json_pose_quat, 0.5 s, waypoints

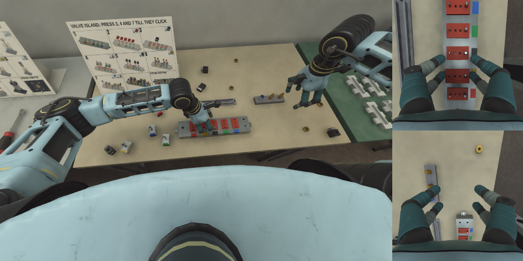R 388 -419 165, 0 -22 -98, -100 0 0, 60, tips 19 -38 131, 19 38 131, -19 38 131, -19 -38 131. L 362 -80 64, 0 -43 -90, -100 1 0, 44, tips 19 30 131, 19 -30 131, -19 -31 131, -19 31 131. Base. Camera 112 -7 571, 39 -4 -92, -9 -100 0
{"right": {"position": [0.388, -0.419, 0.165], "rotation": [0.078, 0.704, -0.701, 0.078], "gripper": 0.060, "thumb": [0.019, -0.038, 0.131], "index": [0.019, 0.038, 0.131], "middle": [-0.019, 0.038, 0.131], "ring": [-0.019, -0.038, 0.131]}, "left": {"position": [0.362, -0.080, 0.064], "rotation": [0.156, 0.688, -0.692, 0.154], "gripper": 0.044, "thumb": [0.019, 0.030, 0.131], "index": [0.019, -0.030, 0.131], "middle": [-0.019, -0.031, 0.131], "ring": [-0.019, 0.031, 0.131]}, "base": [0.000, 0.000, 0.000]}

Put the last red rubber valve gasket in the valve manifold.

{"left": {"position": [0.361, -0.080, 0.056], "middle": [-0.019, -0.022, 0.130], "ring": [-0.019, 0.022, 0.129]}}
